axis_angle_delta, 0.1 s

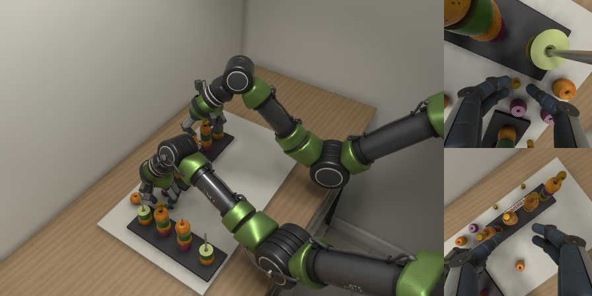R 684 -158 191, 26 -22 -94, -64 -77 0, 46, tips 0 -32 145, 12 31 147, -12 31 147. L 728 21 43, 0 0 -100, 99 17 0, 26, tips 0 22 145, 12 -21 146, -12 -21 146. Base. Camera 300 519 900, 30 -63 -71, -90 -43 0

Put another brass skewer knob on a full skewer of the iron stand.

right position: 0.0 0.0 0.0; gripper: 4.6; thumb: 0.0 0.0 0.0; index: 0.0 0.0 0.0; middle: 0.0 0.0 0.0
left position: 0.0 0.0 -1.4; rotation: -0.58 -0.78 0.23 0.2; gripper: 1.8; thumb: 0.0 -0.5 0.0; index: 0.0 0.4 0.0; middle: 0.0 0.5 0.0
base: 0.0 0.0 0.0
